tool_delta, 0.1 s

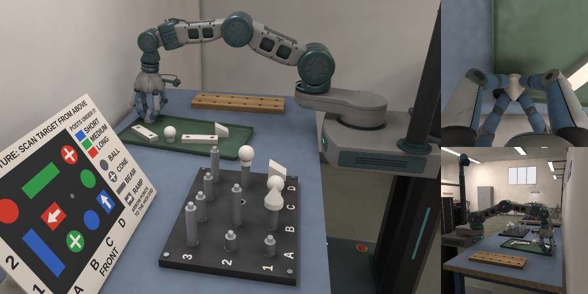R -258 535 1259, -12 99 3, -83 -8 -55, 29, tips 0 -24 157, 23 0 157, 0 23 156, -24 0 156. Base. Camera 571, 0 47 88, 100 0 0

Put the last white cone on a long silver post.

R504499500501501500496t500501500i499500500m500499500r501500500 B500500500
